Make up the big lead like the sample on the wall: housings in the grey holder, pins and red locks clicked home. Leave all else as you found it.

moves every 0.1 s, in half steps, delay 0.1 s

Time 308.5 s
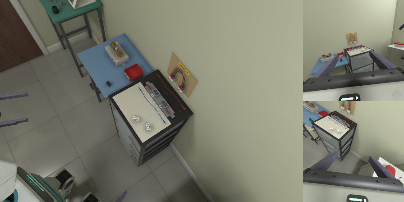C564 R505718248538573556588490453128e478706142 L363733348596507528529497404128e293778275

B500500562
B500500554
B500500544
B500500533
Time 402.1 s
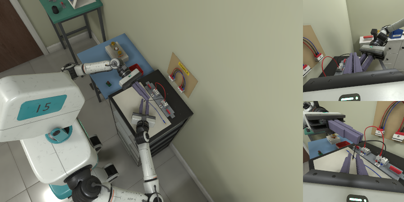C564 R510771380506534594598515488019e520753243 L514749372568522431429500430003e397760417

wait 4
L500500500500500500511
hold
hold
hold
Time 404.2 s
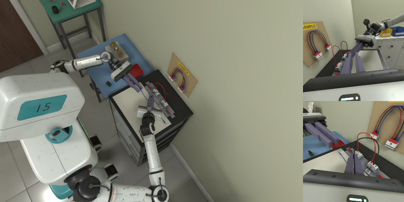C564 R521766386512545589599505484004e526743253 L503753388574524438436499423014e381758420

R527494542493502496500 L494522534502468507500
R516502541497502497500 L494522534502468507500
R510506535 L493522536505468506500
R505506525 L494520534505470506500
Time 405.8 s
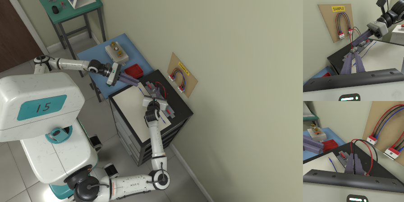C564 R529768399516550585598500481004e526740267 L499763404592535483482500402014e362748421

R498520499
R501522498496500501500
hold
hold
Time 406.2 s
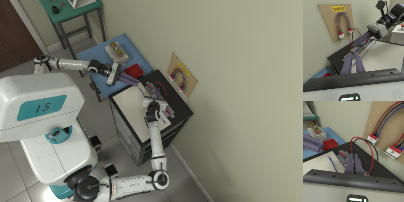C564 R529769399515549586598500482004e526741267 L499763404592534483482500402014e363748421

hold
hold
R499520497
R499522497493500502500
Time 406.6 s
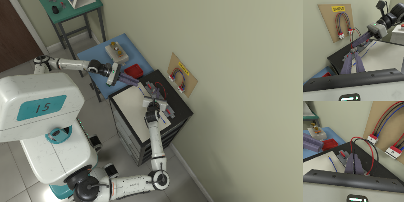C564 R529769399516549586598500482004e526741267 L499763404592534483482500402014e362748421

R499526497
R499528497
R499530497
R499532497491500503500
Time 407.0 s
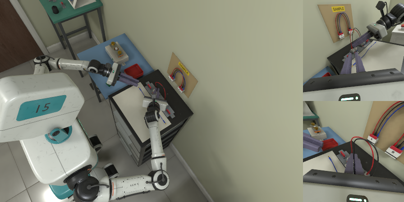C564 R529769399516549586598500482004e526741267 L499763404592534483482500402014e362748421

R499534496
R499532497
R499530496
R499532496
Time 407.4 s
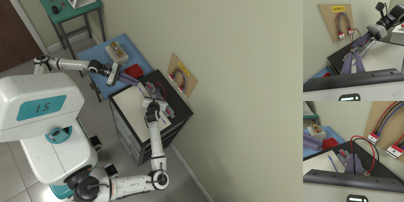C564 R529771399515550585598500482004e526741267 L499763404592534483482500402014e362748421

R499534496491500503500
R499536496
hold
hold
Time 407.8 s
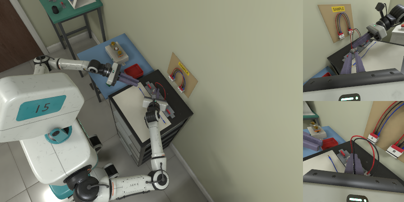C564 R529771399515550585598500483004e526741267 L499762404592534483482500402014e362748421

hold
R499532496e501496504
R499528497493502502500e501496504
R499518497495502503500
R500510500497500501500
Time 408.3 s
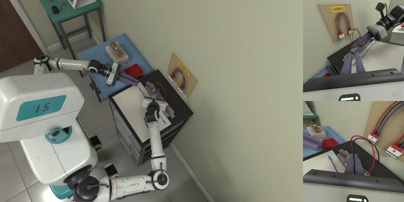C564 R529771399516550585598500482004e526741267 L499763404592534483482500402014e362748421

R500504500
R500500500500500500510
hold
hold
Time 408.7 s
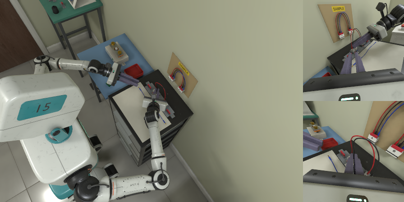C564 R529771399516550585598500482004e526741267 L499763404592535483482500402014e362748421

hold
hold
hold
R500498500
R499496491 L503502499501504503500
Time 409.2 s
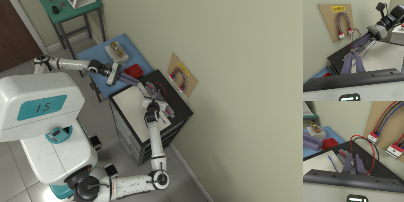C564 R529771399516550585598500482014e526741267 L499763404592535483482500402014e363748421

R498494479500500500503 L506504495503508505503
R503492457499498502500 L512504489505514510500
R507486437497496501506 L515506486510522516500
R517482421497496501500 L516506482512526516500
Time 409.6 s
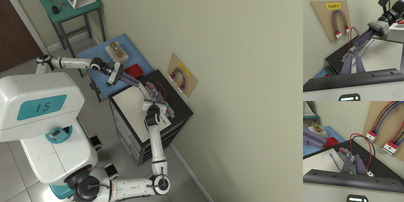C564 R529769392515550585598500483020e527740262 L501763403588540477474502404014e366748422

R522484412496494501503 L514506481511526518500
R525484407494494500500e503456411 L514508481511526518500
R525482407494494500500e497454411 L516506482511526518500
R524482411496494501500e489462415 L516506484511526518500
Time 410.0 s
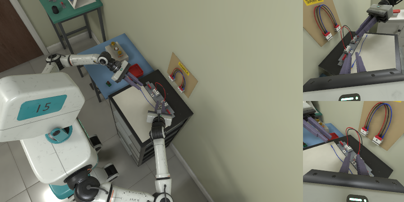C564 R534765373512553584599500486023e528733244 L504765399576554464454505411017e379748425

R524486417495494503500 L514506483511526518503
R518490436 L514508483511526518500
R513492460497496501500 L513506485512526516504
R505498483 L513506485512526516500
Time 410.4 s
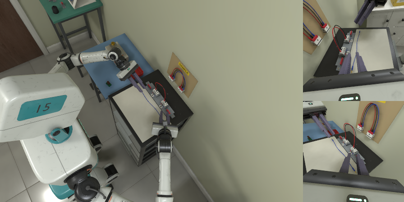C564 R538762358509555583599500489023e525726227 L507766396561565456438505421020e395746426

R501500496 L515506486511524518500
L516510484510522516500
L514514481508520513500
R500500500 L517522480505514510500
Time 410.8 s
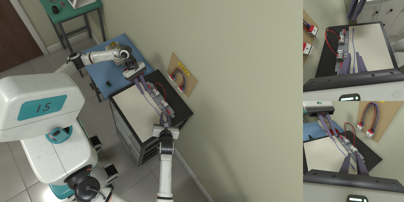C564 R539762355508556583600501491023e524726225 L511768391542577451423501437021e410742424

L520528477503506505500
L515524480
L511518487
hold
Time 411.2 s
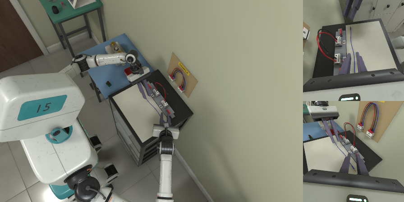C564 R539761355507556583600501491023e524726225 L514773387536579450420500440021e417742421

hold
L500500500
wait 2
L501506496
L504512493
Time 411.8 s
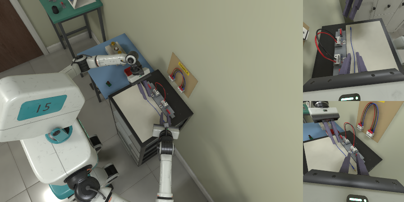C564 R539761355508556583600501491023e524726225 L515774386537579450420500440021e418742420

L507520492
L507526490
L505526491
L502520494
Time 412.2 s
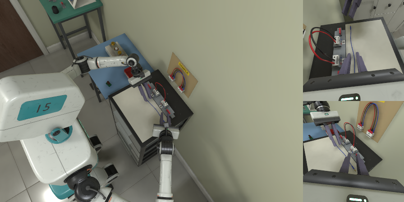C564 R539762355508556583600501491023e524726225 L516778385537579450420500440021e418744419

L501510496
L501504498
L501504498502502501500
L501504498502502501485
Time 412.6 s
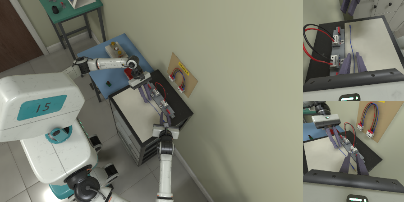C564 R539761355508556583600500491023e524726225 L516780384537579451420500440021e418745419

L501504498500500500500
hold
L504504501
hold
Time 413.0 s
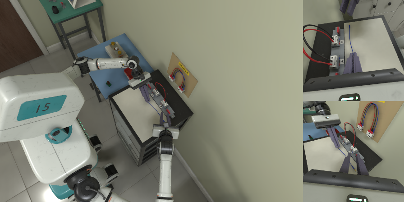C564 R539761355508556583600500491023e524726225 L516780384536579451419500441003e418745419

hold
L504496501
L504484501
L500464500
L496448499
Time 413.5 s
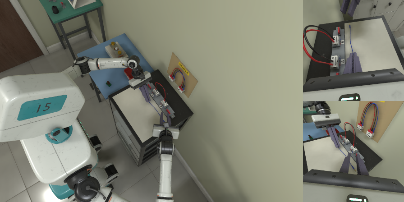C564 R539762355507556583600501491023e524726225 L516779384536579451419500441003e419744419

L492434499498500499500
L488424498497498497500
L480420496495498496500
L474416496491498495500
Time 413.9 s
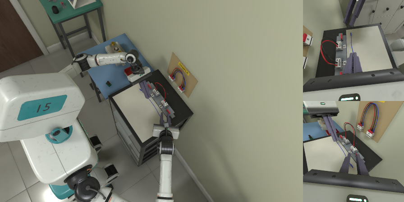C564 R539762355507556583600501491023e524726225 L515765384538578450420500440003e419739421

L470414497492498493500
L470414497492496493500
L470416495491496495500
L473422493491498495500
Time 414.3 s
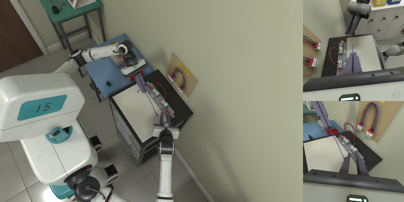C564 R539761355507556583600501491023e524726225 L508746383543573447422501438003e414734425

L477440495
L482462492502498501500
L490492491508498507500
L499516491512500510500
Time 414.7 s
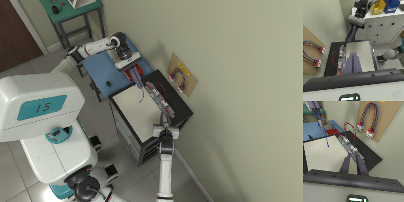C564 R539762355507556583600501491023e524726225 L503733381545571446423501436003e413729427

L503532490513500512500
L505536491515500513500
L504528495512500510500
L503518497506500506500
